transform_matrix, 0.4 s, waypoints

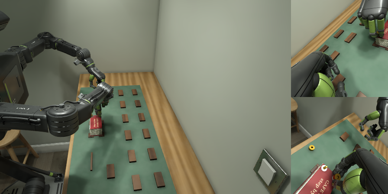R 447 45 899, 0 -1 -100, -19 98 -1, 9, tips 15 33 125, 24 56 126, 6 58 125, -10 43 56, -22 42 51. L 439 251 924, -9 -19 -98, -89 45 0, 9, tips 18 -30 107, 18 -64 108, 7 -43 74, -10 -40 66, -21 -39 59. Base. Camera 482 -882 1587, 19 82 -53, 98 -19 6
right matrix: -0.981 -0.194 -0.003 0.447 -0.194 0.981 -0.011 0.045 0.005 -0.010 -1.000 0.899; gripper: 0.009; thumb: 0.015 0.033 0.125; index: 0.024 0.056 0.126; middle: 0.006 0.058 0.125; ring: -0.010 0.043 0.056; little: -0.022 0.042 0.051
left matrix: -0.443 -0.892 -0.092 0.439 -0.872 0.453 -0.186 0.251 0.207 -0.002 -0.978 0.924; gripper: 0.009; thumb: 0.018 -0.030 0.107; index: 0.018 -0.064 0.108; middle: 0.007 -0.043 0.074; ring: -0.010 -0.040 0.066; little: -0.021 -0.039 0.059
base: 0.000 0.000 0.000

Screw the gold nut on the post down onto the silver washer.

right matrix: -0.946 0.325 -0.004 0.447 0.325 0.946 -0.003 0.046 0.003 -0.005 -1.000 0.897; gripper: 0.000; thumb: 0.018 0.049 0.120; index: 0.022 0.047 0.123; middle: 0.006 0.054 0.124; ring: -0.010 0.044 0.056; little: -0.021 0.040 0.052
left matrix: -0.443 -0.892 -0.093 0.439 -0.872 0.453 -0.186 0.251 0.208 -0.001 -0.978 0.923; middle: 0.007 -0.043 0.073; little: -0.021 -0.040 0.059
